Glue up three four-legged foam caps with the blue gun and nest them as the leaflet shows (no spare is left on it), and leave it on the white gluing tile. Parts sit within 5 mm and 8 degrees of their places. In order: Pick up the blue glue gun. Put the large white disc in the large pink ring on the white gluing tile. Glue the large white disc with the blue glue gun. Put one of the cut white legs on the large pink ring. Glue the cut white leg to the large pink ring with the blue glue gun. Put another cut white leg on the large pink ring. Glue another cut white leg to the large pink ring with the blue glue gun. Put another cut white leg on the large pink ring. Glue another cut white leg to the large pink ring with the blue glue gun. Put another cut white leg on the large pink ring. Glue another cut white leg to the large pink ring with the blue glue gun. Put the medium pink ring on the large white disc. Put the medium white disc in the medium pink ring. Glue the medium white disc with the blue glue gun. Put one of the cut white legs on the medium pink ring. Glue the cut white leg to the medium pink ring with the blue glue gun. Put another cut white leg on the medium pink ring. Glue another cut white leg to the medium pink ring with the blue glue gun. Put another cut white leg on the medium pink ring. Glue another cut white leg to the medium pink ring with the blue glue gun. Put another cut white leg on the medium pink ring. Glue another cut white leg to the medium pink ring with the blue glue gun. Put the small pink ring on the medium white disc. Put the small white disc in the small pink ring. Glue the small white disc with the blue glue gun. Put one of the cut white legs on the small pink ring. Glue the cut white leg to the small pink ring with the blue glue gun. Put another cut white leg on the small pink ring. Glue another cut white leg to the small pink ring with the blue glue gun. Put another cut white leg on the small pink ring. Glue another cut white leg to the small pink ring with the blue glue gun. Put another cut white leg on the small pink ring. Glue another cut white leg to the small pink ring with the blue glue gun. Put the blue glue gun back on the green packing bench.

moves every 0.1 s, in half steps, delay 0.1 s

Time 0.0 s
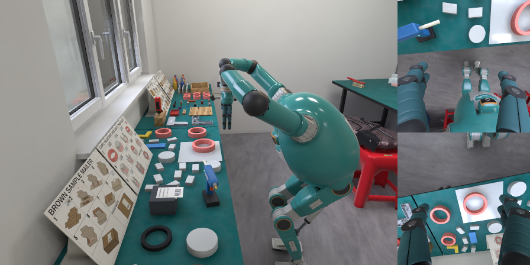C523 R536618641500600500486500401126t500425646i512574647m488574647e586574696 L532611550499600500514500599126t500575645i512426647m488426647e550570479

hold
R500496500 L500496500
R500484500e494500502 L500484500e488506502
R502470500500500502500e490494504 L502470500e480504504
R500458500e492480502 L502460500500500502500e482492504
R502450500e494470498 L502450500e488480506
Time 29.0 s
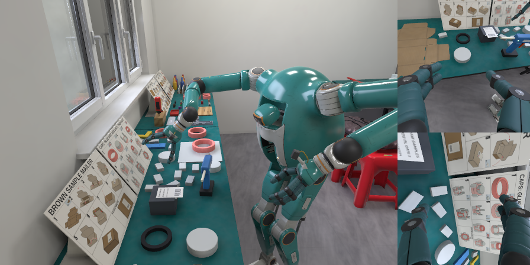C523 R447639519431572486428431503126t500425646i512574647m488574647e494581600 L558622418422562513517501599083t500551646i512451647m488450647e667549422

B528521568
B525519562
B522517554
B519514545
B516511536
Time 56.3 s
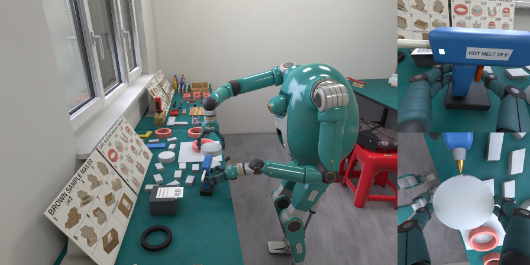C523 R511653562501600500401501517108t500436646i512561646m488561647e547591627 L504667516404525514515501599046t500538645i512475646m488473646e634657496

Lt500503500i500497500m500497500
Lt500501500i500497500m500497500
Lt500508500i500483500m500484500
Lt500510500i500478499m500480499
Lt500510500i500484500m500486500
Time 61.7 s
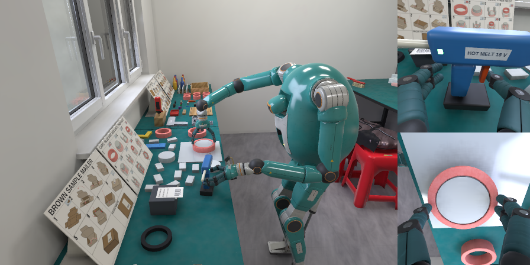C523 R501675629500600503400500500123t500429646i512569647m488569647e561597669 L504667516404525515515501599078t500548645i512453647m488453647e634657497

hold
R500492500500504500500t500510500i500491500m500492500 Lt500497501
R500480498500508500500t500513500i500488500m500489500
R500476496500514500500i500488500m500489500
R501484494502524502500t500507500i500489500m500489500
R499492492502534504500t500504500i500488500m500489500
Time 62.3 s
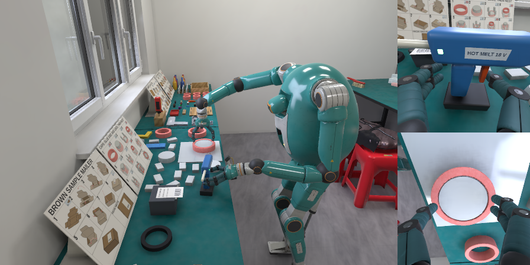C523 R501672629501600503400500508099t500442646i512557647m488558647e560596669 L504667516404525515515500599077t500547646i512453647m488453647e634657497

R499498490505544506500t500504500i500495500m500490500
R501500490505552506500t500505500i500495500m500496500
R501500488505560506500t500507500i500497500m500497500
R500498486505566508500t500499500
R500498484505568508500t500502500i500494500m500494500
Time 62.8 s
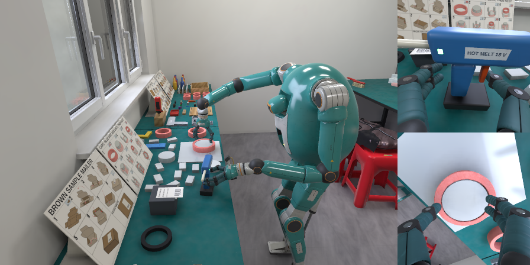C523 R502671626498600507412495547083t500448646i512548647m488548647e560597668 L504667516404525515515500599077t500547646i512453647m488453647e634657496

R500498484505568508500t500503500i500499500m500499500e496516484
R498500486505570508500t500503500i500498500m500499500 Lt500498499
R501502488505566508500t500507500i500496500m500496500
R501500488505560506500t500502500i500501500m500501500
R501502488503552506500
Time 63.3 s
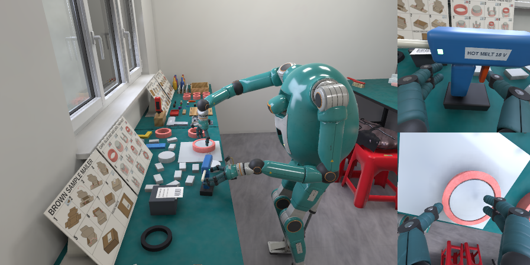C523 R502671622498599513462487592073t500453646i512543647m488544647e558600664 L504667516404525515515500599077t500548645i512453647m488453647e634657496

R499502490503546506500
R499506492502538504500
R499508494502528502500
R502512496502518502500
R500520498502510502500 Lt500497501
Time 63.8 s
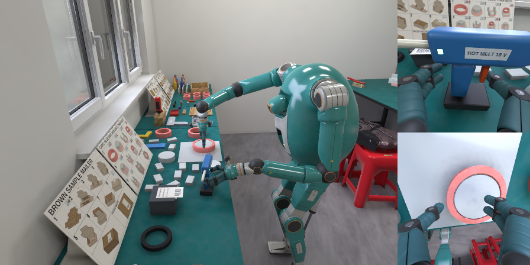C523 R501672620500599516497484599076t500453646i512546647m488546647e557602660 L504667516404526515515501599078t500548645i512453647m488453647e634657497

R500526500500504500500
R500528500500502500500
R500522500
hold
hold
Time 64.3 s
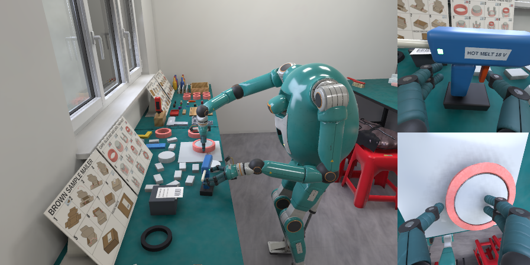C523 R502678620500599516500484599076t500453646i512546647m488546647e558605658 L504667516404525515515500599077t500547646i512453647m488453647e634657497

hold
R498500504
R499500508
R499500508
hold
R500500502
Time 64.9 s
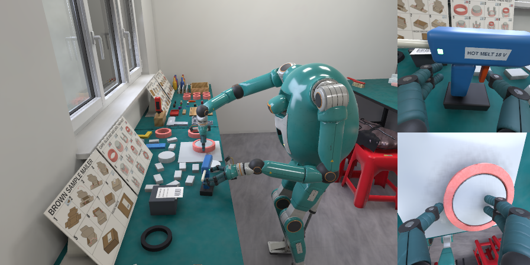C523 R501678621500599516500484599076t500453646i512546647m488546647e558605658 L504667516404525515515500599077t500547646i512453647m488453647e634657496

Lt500498499
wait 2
R500500500
hold
R500500502
hold
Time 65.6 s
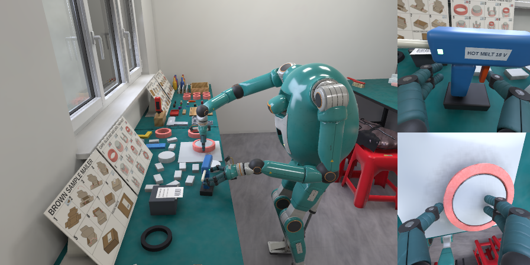C523 R501678622500599516500484599076t500453646i512546647m488546647e558604659 L504667516404525515515501599078t500548645i512453647m488453647e634657497

hold
Lt500497501
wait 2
R500482496 L512496503t500501501i500497500m500497500
R499462494t500503500i500496500m500496500 L529492505t500501500
R499440494t500511500i500488500m500489500 L546488501t500502500
R500434498500502500500m500489500 L558482494i500499500
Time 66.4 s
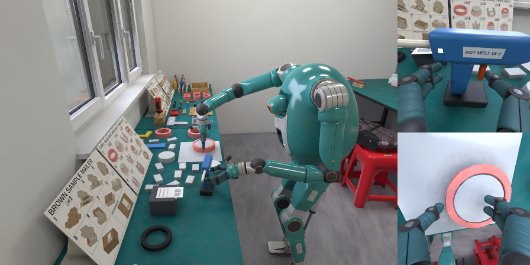C523 R501675621500599516500484599076t500453646i512546647m488546647e558603659 L505667516404526514515501599079t500548646i512452647m488452647e637657497

R498456500498506500500t500502500i500499500m500499500 L564466475499504494500t500502500
R496486500496510502500t500504499i500496499m500496499 L564450455497510490500
R498504500496508500500i500497500m500496500 L553434436494518485500e519454355
Rm500496499 L542422423492524479500
Rt500507499i500495499m500495499 L533414416491526475500
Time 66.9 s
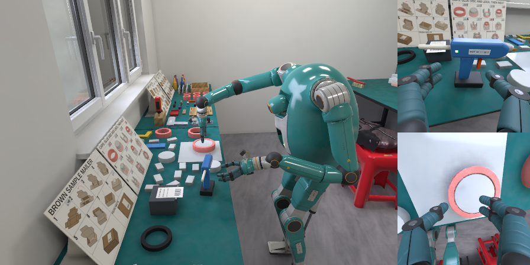C523 R501665621500599514506486599055t500463645i512535646m488536647e557599662 L522656508408532520522502598083t500550646i512451647m488451647e649651480

Rt500502500i500499500m500499500 L529416416491528475500
Rt500505500i500496500m500496500 L527416419491528477500
Rt500498501i500501501m500500501 L525418419491528477500
L520424425492526479500
Ri500502500 L515432436494524483500e493394454
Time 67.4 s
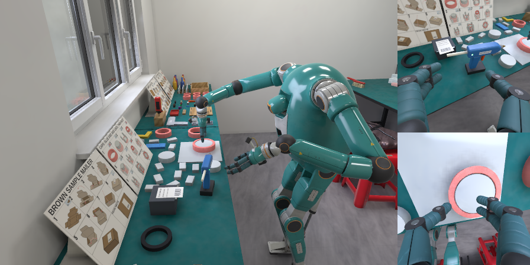C523 R501665621500599514506486599046t500468645i512531646m488531646e557599661 L531634486424554537546502589083t500550646i512451647m488450647e645614437

Rt500499500m500501500 L513444450499518488500e500442480
L510460467499510494500
L506482483
L501496494
hold
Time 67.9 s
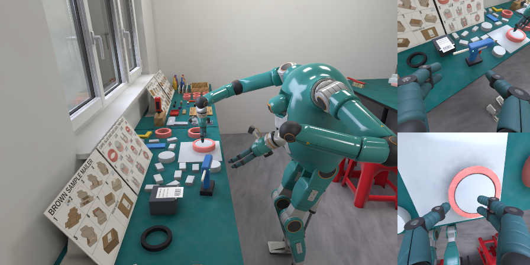C523 R501666621500599514506486599050t500466646i512533647m488533647e557599661 L535622475435562545557500582083t500550646i512451647m488450647e645598430

hold
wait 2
B501500504
B505501517
B509501535
B513502550
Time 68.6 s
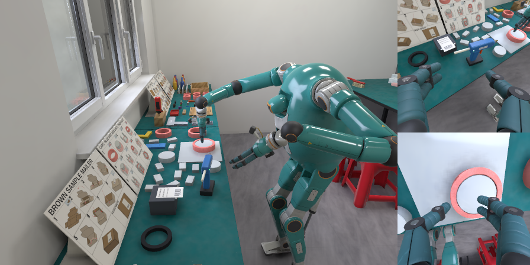C523 R500665620500599514505486599050t500466646i512533647m488533647e555599660 L536622474435561544556500583083t500550646i512451647m488450647e647598430

B516502559
B516503560
B514502554
B511501540
B506501522
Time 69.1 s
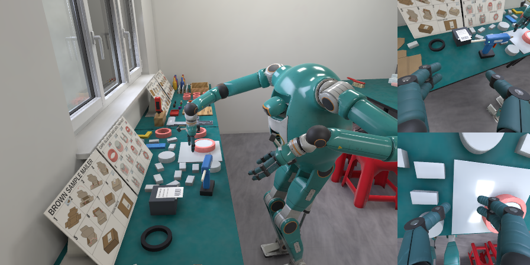C523 R485666591497599514485486598050t500466646i512533647m488533647e530599640 L548622455427562531539500592083t500550646i512451647m488450647e666598434

hold
hold
hold
hold
hold
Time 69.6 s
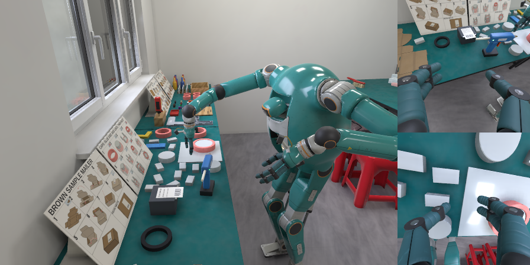C523 R482665582496599514480486597050t500466646i512533647m488533647e526599636 L553622450426561527534500594083t500550646i512451647m488450647e670598435

hold
hold
R500500486492498497500
R499498467481496495500
R498498449471492491500
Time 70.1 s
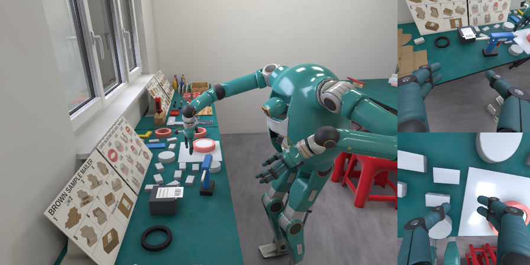C523 R482665581497599511479488597050t500466646i512533647m488533647e526599636 L553622450426561526534500594083t500550646i512451647m488450647e670598435

R498496437463490488500
R494490422453490489500
R492480410445490489500
R487464401437492490500
R479448398432496492500
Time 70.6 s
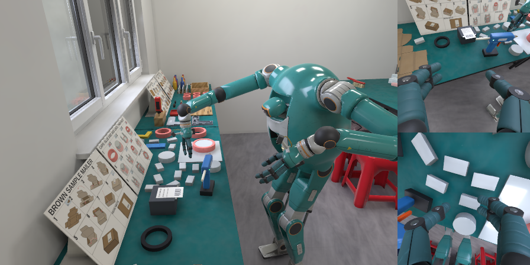C523 R481663562507596475472526592050t500466646i512533647m488533647e527603632 L553622450426561526534500594083t500550646i512451647m488450647e670598435

R470436404434502494500
R462426415436508496500
R452418428438514498500
R445412439439518501500
R434410453443524501500
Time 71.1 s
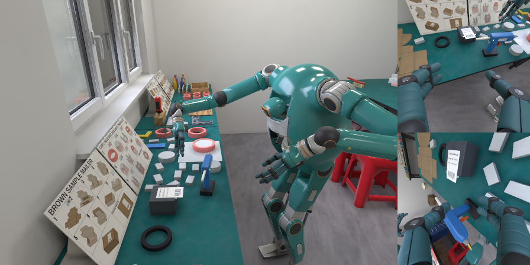C523 R472644537509565425477575562050t500466646i512533647m488533647e528607624 L553622450426562526534500594083t500550646i512451647m488450647e670598435

R426410466445530502500
R420414484451534501500
R412418496453538501500
R405426512458542500500
R403438524462546496500
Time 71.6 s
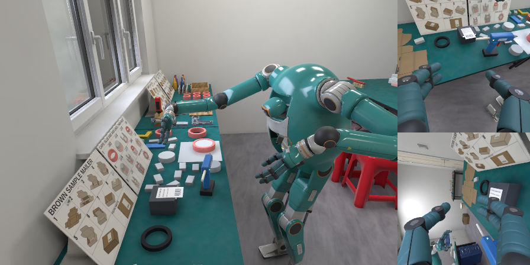C523 R451620529484522404488596524050t500466646i512533647m488533647e528607617 L553622450426561526534500594083t500550646i512451647m488450647e670598435

R401448541469550491500
R399462553474554488500
R401482568478556484500
R409502575483554479500
R425522578490552474500
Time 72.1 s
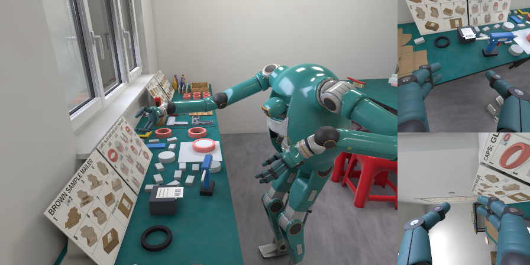C523 R424608541443501418502600499050t500466646i512533647m488533647e527605614 L553622450426561526534500594083t500550646i512451647m488450647e670598435

R440534574494546473500
R458536562498538475500e494486527
R477530545501526480500e491482529
R489526533500518484500e494484527
R491528529500514484500
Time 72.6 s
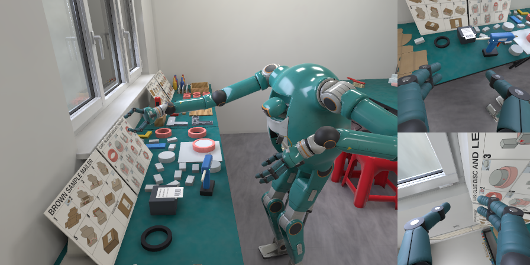C523 R409615559418513444522597490050t500466646i512533647m488533647e526603620 L553622450426561526534500594083t500550646i512451647m488450647e670598435

R492528527500514484500
R491528529500514484500
R497540534501516480500
R505562547505522468500
R518582555507524457500
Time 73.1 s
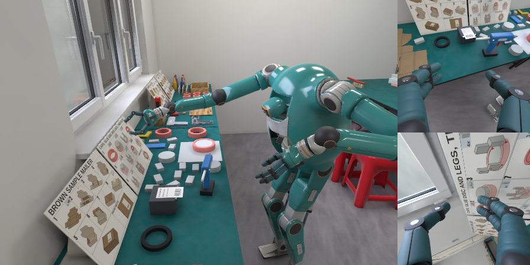C523 R407622566415524454533594488050t500466646i512533647m488533647e526603622 L553622450426561526534500594083t500550646i512451647m488450647e670598435

R536592556508522451500
R554596547508516447500
R569592537508510447500
R581584525506504446500
R593578514502498446500
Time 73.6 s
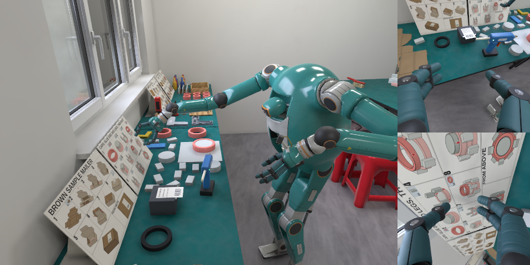C523 R419648580429564472569571485050t500466646i512533647m488533647e529609627 L553622450426561526534500594083t500550646i512451647m488450647e670598435

R598568507500492447500
R603560502500488449500
R604548494497484453500
R599536491495482457500
R593526490494484463500
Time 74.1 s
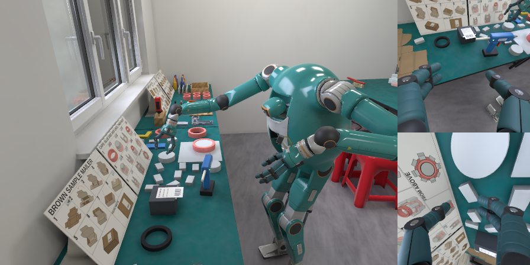C523 R446666582467589470594532491050t500466646i512533647m488533647e533614633 L553622450426561527534500594083t500550646i512451647m488450647e670598435

R584518491493484467500
R576516490492484470500
R558510491493486477500
R544508493495490483500
R521502495
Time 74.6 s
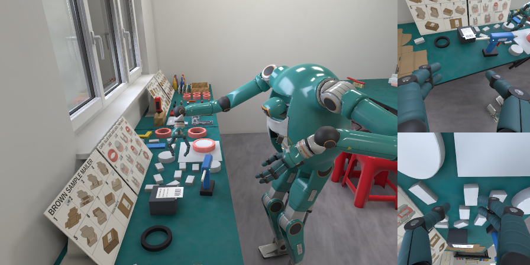C523 R468672580497593462600504503050t500466646i512533647m488533647e536618637 L553622450426561526534500594083t500550646i512451647m488450647e670598435

hold
R500500500
R500500500500500498500
hold
hold
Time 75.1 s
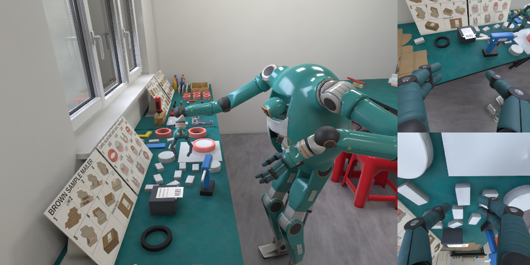C523 R471672580502592461600500505050t500466646i512533647m488533647e536619637 L553622450426561526534500594083t500550646i512451647m488450647e670598435

R499522496
R497542493
R497550493
R497544495498498502500
R499542494
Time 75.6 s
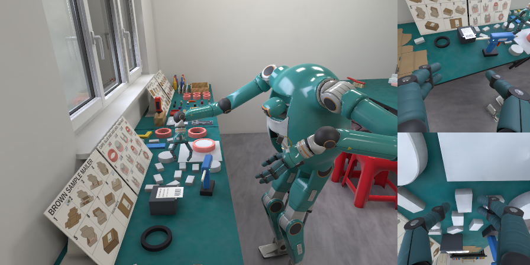C523 R471679579502592461600500505050t500466646i512533647m488533647e536620634 L553622450426562526534500594083t500550646i512451647m488450647e670598435

R499538494500500500500
R499522496
hold
Rt500505500i500495501m500495500
hold
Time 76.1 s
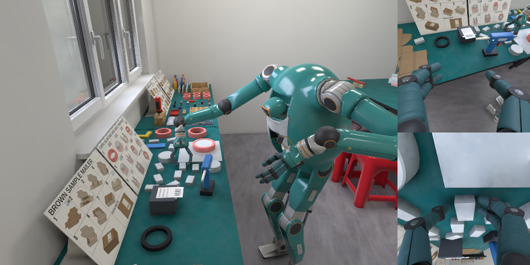C523 R470686578502592461600500506050t500466646i512533646m488533647e536620631 L553622450426561526534500594083t500550646i512451647m488450647e670598435

Rt500505500m500495500
Rt500505500i500495500m500495500
Rt500505500i500495500m500495500
Rt500505500m500495500
Rt500505500i500495500m500495500
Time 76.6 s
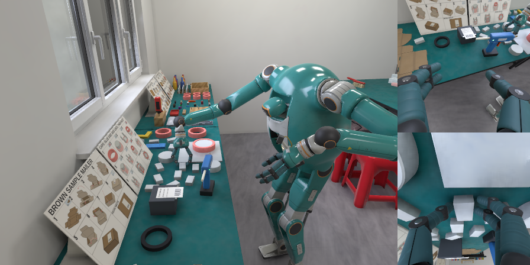C523 R471686578503592461600499506038t500474646i512532647m488526647e536620631 L553622450426561526534500594083t500550646i512451647m488450647e670598435

Rt500501500m500499500
hold
Rt500502499i500499500m500498499
Rt500506498i500497499m500495498
Rt500510497i500494499m500492498
Rt500511497i500491499m500491498
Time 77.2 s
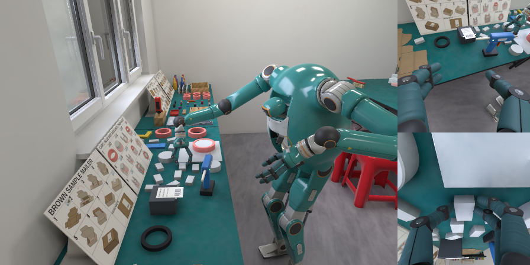C523 R470686578503592461600499506036t500476645i512533646m488525647e536620631 L553622450426561526534500594083t500550646i512451647m488450647e670598435

Rm500490498
Rt500508498m500489497
Ri500495500m500488497
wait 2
R500480502500502502500
R499454504
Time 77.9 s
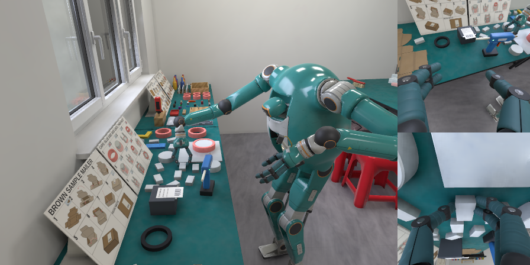C523 R471686577503592461600499506032t500478645i512529646m488526647e536620631 L553622450426561526534500594083t500550646i512451647m488450647e670598435

R500422502502502502500t500507498i500499499m500489497
R502404500t500505499i500500499m500491498e492482523
R502400500500500500500e489478517
R500410502t500506498i500499500m500490497
R500428500t500508497i500498500
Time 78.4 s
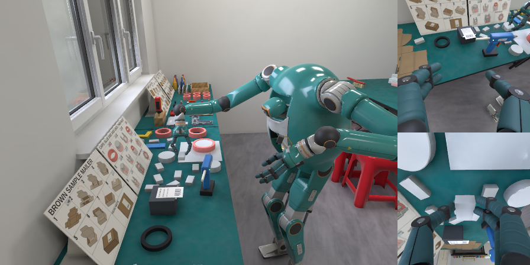C523 R471666578501592461600501504033t500477646i512528646m488525647e535617637 L553622450426561527534500594083t500550646i512451647m488450647e670598435

R502452500t500506498i500500501m500491498
R502476500
hold
Rt500504499m500493498
Rt500503499
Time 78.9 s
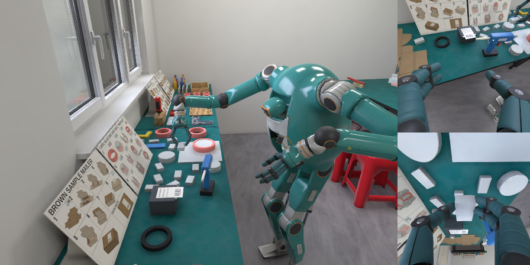C523 R471654578501592461600501504033t500477645i512529647m488526647e533613639 L553622450426561526534500594083t500550646i512451647m488450647e670598435

hold
hold
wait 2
R500502502
hold
hold
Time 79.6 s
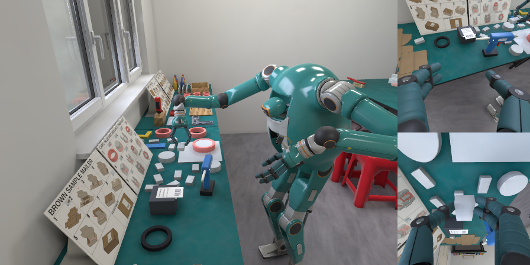C523 R471654578501592461600501505033t500476645i512528647m488525647e533613639 L553622450426561526534500594083t500550646i512451647m488450647e670598435

R500500500
R500498498
R500492488498496502500
R499482469493492503500
R496468449489486506500e484478485
R497452429485482508500e478464484
R503436415478478509500e476460482
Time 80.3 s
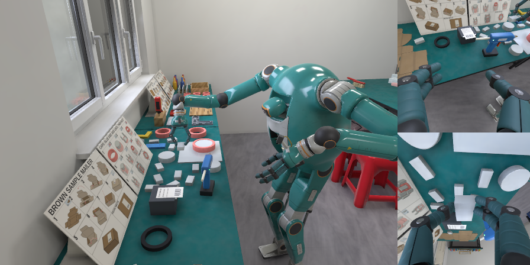C523 R470651572501590457599503510033t500476645i512528647m488525647e531611637 L553622450426561526534500594083t500550646i512451647m488450647e670598435

R509422404470476510500e478458483
R516410397464476511500e482456487
R522398396460478512500t500505498i500499499e485456494
R532386398451482513500t500506498i500498499m500492498e487458504
R537380406446486512500t500507498e492462515
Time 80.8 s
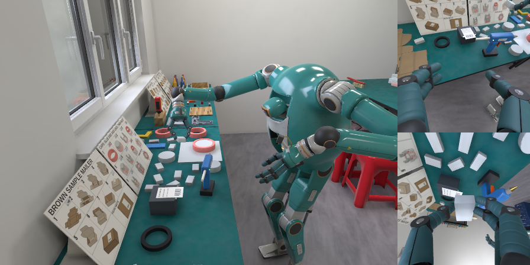C523 R473628545504575434594519528033t500477645i512528646m488525647e526599632 L553622450426561526534500594083t500550646i512451647m488450647e670598435

R537380419444492510500t500508498i500497499m500491498e494468523
R534390434446498508500t500509497m500490497e498474526
R530402450450502509500t500509498e502478529
R524408461452506509500e502478529
R519426471456508507500e502484525
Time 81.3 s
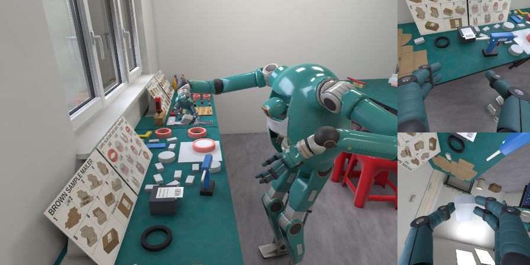C523 R482597525503537407590539519032t500477645i512527646m488525647e524590638 L553621450426561527534500594083t500550646i512451647m488450647e670598435

R514436476462510508500e501488518
R509438481464514509500t500507498i500498500m500491498e502490514
R504450484467514507500t500505498i500499500m500492498e503500509
R500458490470514508500e504510503
R495470493476514509500e504520499
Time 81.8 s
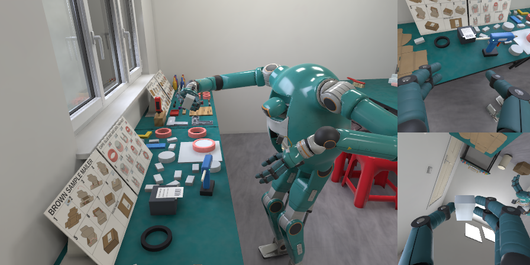C523 R485578518491503400587548493032t500477645i512528646m488525647e524586642 L553622450426561527534500594083t500550646i512451647m488450647e670598435

R495480495481514507500e503526496
R494486497485510506500e503524494
R496492499491506503500e503520494
R498494500494504501500e503512496
hold
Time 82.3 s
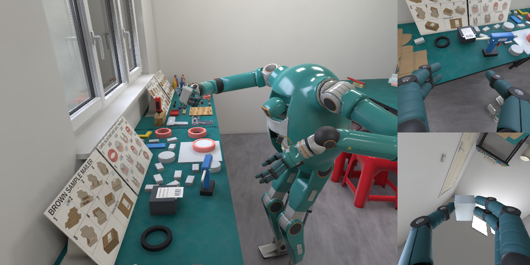C523 R483573517481487403583551477033t500477645i512528646m488525647e525591642 L553622450426561526534500594083t500550646i512451647m488450647e670598435

hold
hold
hold
R500498500502500500500
R500498498504502501500
R498496498504504501500
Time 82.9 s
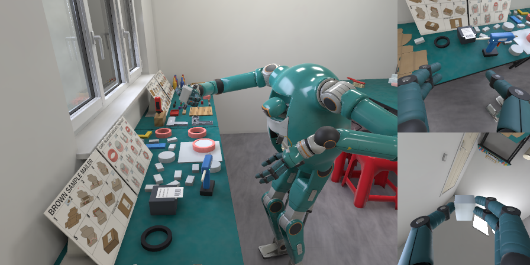C523 R483573517480486403583550475033t500477645i512528646m488525647e525591642 L553622450426561526534500594083t500550646i512451647m488450647e670598435

R496496499506506501500
R496494499508508499500
R496492499510508500500
R494494499512510500500
R492498501516512498500
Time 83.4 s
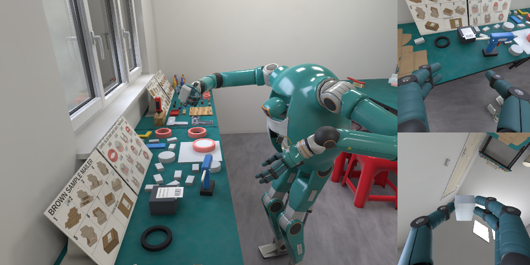C523 R483571517475492404581552474033t500477645i512528646m488525647e524581643 L553622450426561526534500594083t500550646i512451647m488450647e670598435

R490502500518516499500e500420500
R490504502519518497500e503426496
R489514504521518497500e505430493
R489514504521520497500t500506499e506434489
R489520506523520495500e504448484
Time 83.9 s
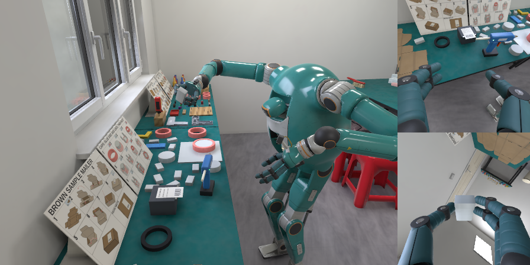C523 R480573517461508408578556471033t500477645i512528646m488525647e524562643 L553622450426561526534500594083t500550646i512451647m488450647e670598435

R489530508526522492500t500507498i500498499m500491498e502462484
R490538511528526490500t500506498m500492498e501476482
R496552514530528488500t500507498m500491498e495498479
R501564518530528486500t500506498i500499500m500492498e491518478
R504574525531526484500e489534480
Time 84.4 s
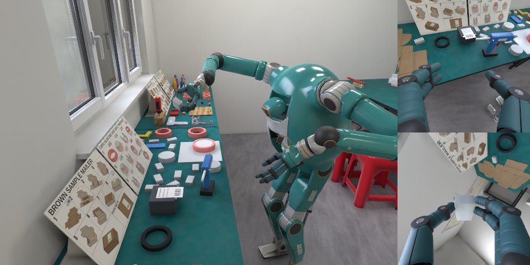C523 R477582521444531423575558468032t500477645i512527645m488525647e524554638 L553622450426561526534500594083t500550646i512451647m488450647e670598435

R510574530531524484500e491540482
R517580537529524482500e490546484
R526586544527522480500e493550493
R536594556528518478500e495552503
R546594568529514480500e502546516
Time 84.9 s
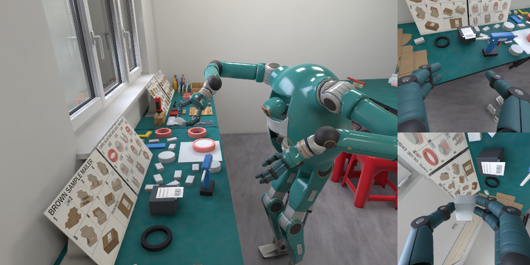C523 R480605530437559450577555467032t500477645i512528646m488525647e522565635 L553622450426562526534500594083t500550646i512451647m488450647e670598435

R551592575527510480500t500507498i500497500m500491498e506540527
R548572568521504483500t500508498m500490498e509528534
R540550555514500488500i500496499e507516531
R529532537509500493500t500509497i500496499m500489497e507508523
R517518521505500495500e504504513
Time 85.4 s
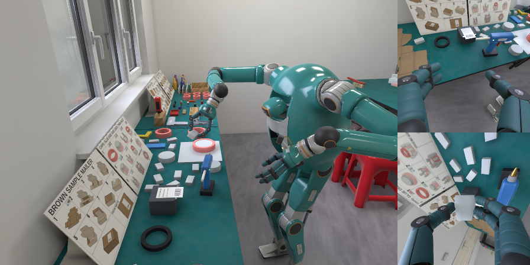C523 R493625548445577468583549473032t500477645i512527646m488525647e523574642 L553622450426561526534500594083t500550646i512451647m488450647e670598435

R507506509
R502504502502500498500t500507498i500497499m500490497
Rt500506499i500499500m500492498
hold
R500500500 L500502502
